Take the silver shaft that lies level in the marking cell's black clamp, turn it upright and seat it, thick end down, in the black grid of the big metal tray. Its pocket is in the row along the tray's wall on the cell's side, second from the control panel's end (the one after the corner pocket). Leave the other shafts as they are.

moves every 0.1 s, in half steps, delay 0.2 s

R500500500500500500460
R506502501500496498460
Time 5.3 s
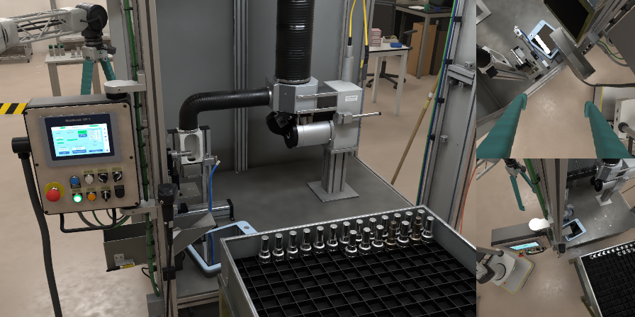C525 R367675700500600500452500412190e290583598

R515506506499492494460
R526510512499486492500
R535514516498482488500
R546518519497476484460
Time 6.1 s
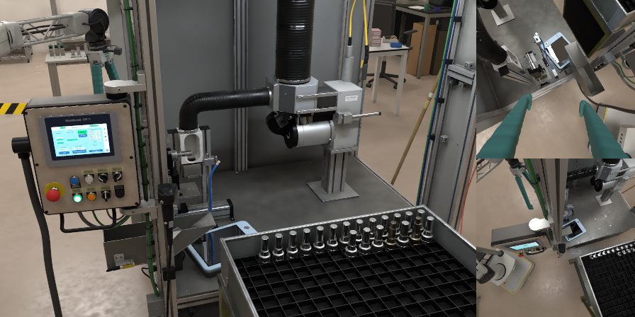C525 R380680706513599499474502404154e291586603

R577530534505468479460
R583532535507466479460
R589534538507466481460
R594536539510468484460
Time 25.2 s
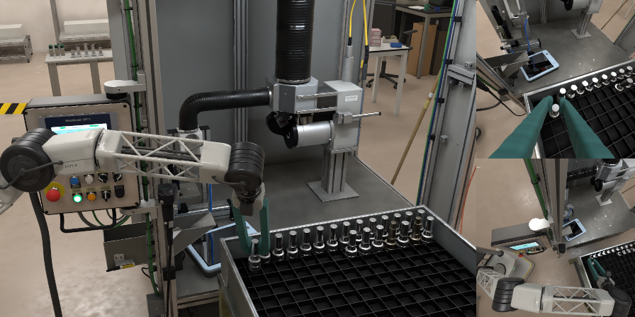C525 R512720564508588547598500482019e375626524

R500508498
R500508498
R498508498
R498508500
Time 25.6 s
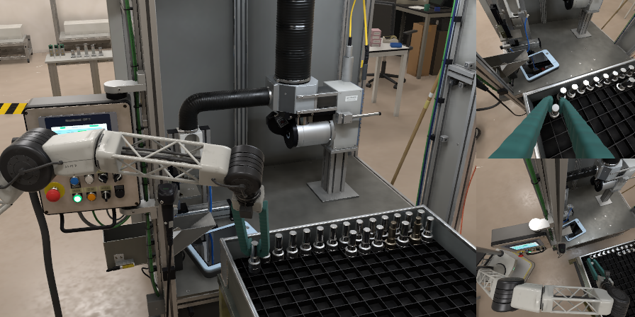C525 R512722565508588547598500482019e375626524

R500506500
R500506498
R498508498
R498508500
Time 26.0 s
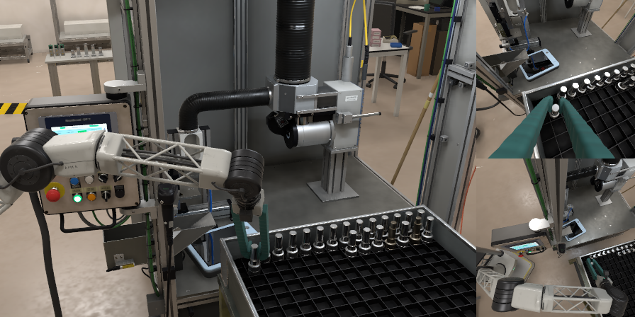C525 R512725565508588547598500482019e375626524

R500506500
R500504498
R500502498
R500496498
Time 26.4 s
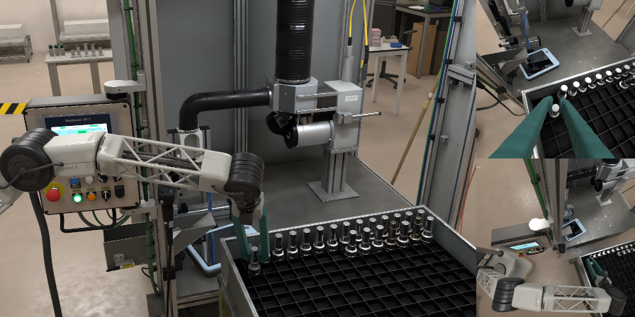C525 R512727565508588547598500482019e375626524

R500496500
hold
hold
hold
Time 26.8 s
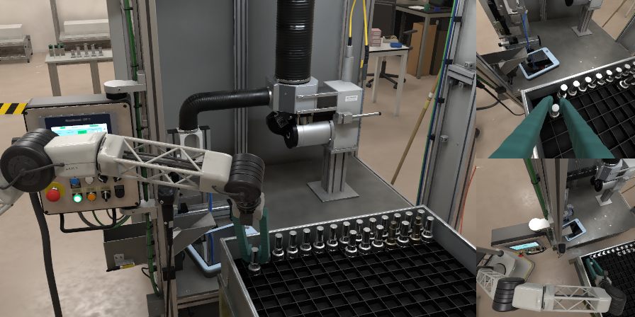C525 R512727565508588546598500482019e375626524

hold
R498498500500500500515
hold
hold
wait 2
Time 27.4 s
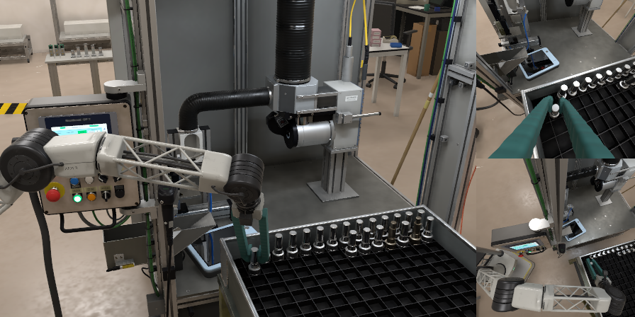C525 R512727565509588546598500482021e375626524

hold
hold
R499500496504500499500
R499498492512500498500
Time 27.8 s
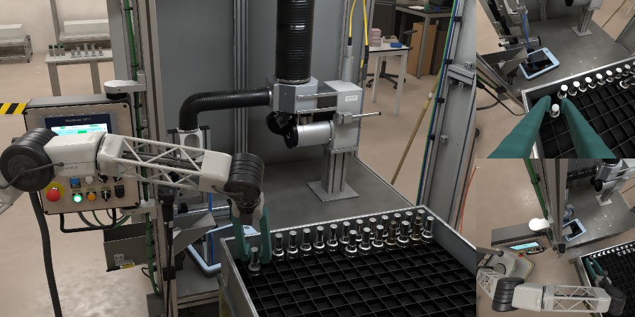C525 R512727565508588546598500482034e375626524

R498496486519500495500
R495494485523500494500
R495494485526500496500
R497494484526500496500
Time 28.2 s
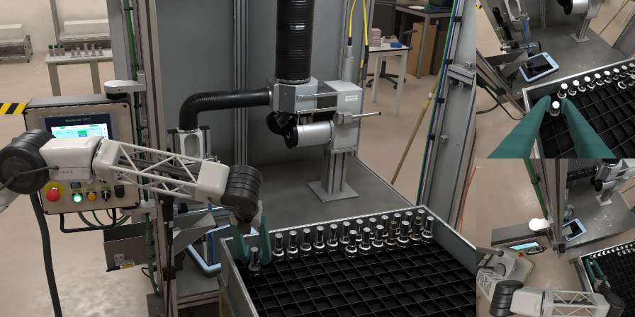C525 R512726562511582556598500482034e373625518

R498496488522500496500
R498494490516500497500
R499498496510498498500
R499498496
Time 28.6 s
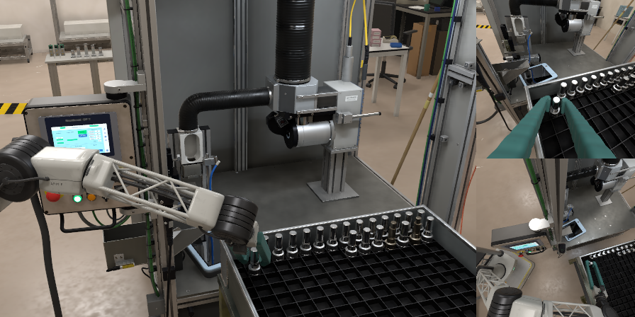C525 R511726560513572568598500482034e373625510

hold
hold
R500500500
hold
